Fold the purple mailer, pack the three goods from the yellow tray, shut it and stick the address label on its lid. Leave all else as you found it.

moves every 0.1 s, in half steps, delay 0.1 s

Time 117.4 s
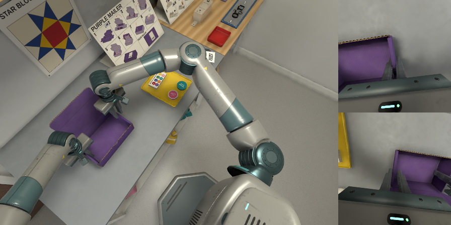C566 R442707340498600498443498418020e523639369 L409728294500600500443500418009e406628215

L502500496
L502494496
hold
hold
L503494498
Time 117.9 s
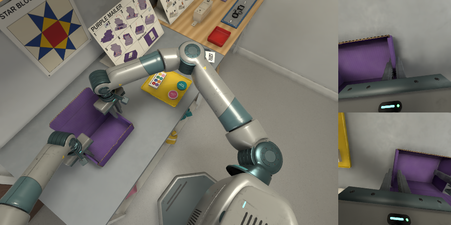C566 R442707341499600498443498418020e524639369 L409728294500600500443500418008e406628215

hold
hold
R502500499
R502500499500500500480
R499502491497500502500
R495504482493500504500
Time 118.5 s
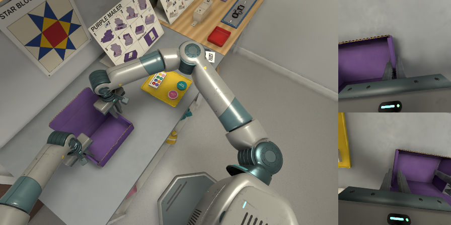C566 R442707341499600498443498418011e524639369 L409728294500600499443499418008e406627215

R497512481492498506500
R497522485
R500530493
R501534497
R502530499
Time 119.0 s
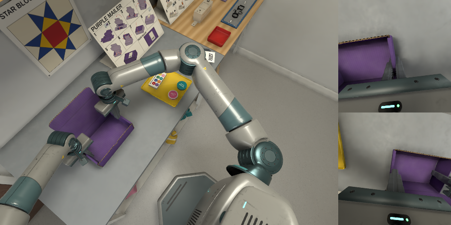C566 R441710338496600495444493417000e524642370 L409728293499600499443499418008e406627215

hold
L503500501503500498500
hold
hold
hold
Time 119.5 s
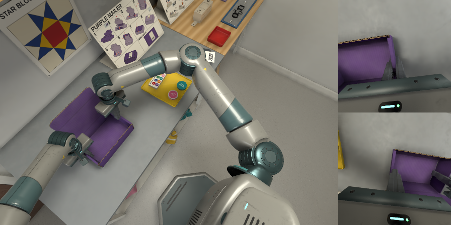C566 R441711338496600495444493417000e524642370 L409728293499600499443499418008e406628215

R503494501 L503498501502500499508
R502470496497502502500
R495458472487512513500
R489452445477522530500
R487464420468530541500 L503494498
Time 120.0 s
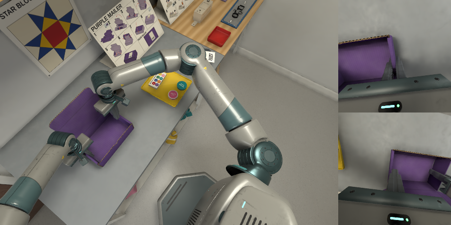C566 R440707336493599492442489419000e525641370 L409728294500600500443500418009e406628215

R484478409463536549500e571542541
R481488404458538552500e572550538
R478492404457540554500e570562535 Le502500506
R477492402457538554500
R478492399457538554500
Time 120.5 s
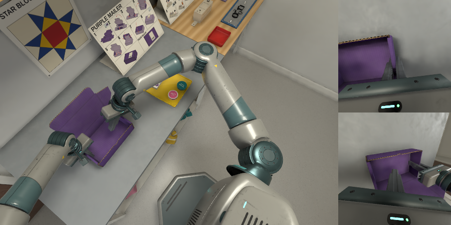C566 R436704319457587475435451442000e538648377 L409728294500600500443500418009e406627215

R471492389458536552500
R464492382460534549500
R453496380466526540500
R447498386474518530500
R444506403483512521500
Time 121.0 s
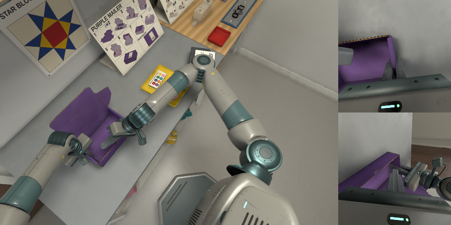C566 R429703298427561470445421473000e540666378 L409728294500600500443499418009e406627215

R449512421490508514500
R463510448
R481506472
R493500490498502501500
hold
